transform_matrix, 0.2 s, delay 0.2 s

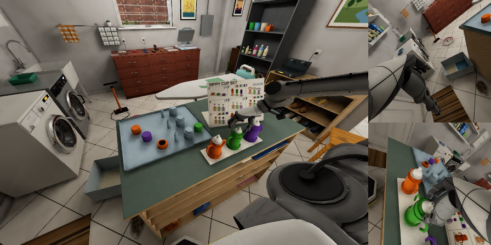R 414 -507 134, 1 1 -100, 66 75 1, 45, tips 14 20 134, 26 81 135, 6 81 134, -11 46 62. L 425 524 251, 0 0 -100, -100 0 0, 104, tips 9 10 133, 25 -112 135, 6 -113 135, -11 -113 131. Base. Head -27 40. Camera 128 -38 578, 68 -35 -64, -45 -89 0
right matrix: -0.749 0.663 0.011 0.414 0.663 0.749 0.007 -0.507 -0.003 0.012 -1.000 0.134; gripper: 0.045; thumb: 0.014 0.020 0.134; index: 0.026 0.081 0.135; middle: 0.006 0.081 0.134; ring: -0.011 0.046 0.062
left matrix: 0.001 -1.000 -0.002 0.425 -1.000 -0.001 0.001 0.524 -0.001 0.002 -1.000 0.251; gripper: 0.104; thumb: 0.009 0.010 0.133; index: 0.025 -0.112 0.135; middle: 0.006 -0.113 0.135; ring: -0.011 -0.113 0.131
base: 0.000 0.000 0.000
head: -0.472 0.699

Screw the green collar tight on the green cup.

right matrix: -0.750 0.662 0.002 0.413 0.662 0.750 0.006 -0.507 0.003 0.006 -1.000 0.136; gripper: 0.048; thumb: 0.013 0.018 0.134; index: 0.026 0.084 0.135; middle: 0.007 0.083 0.134; ring: -0.011 0.046 0.061
left matrix: 0.001 -1.000 -0.003 0.425 -1.000 -0.001 0.000 0.524 0.000 0.003 -1.000 0.251
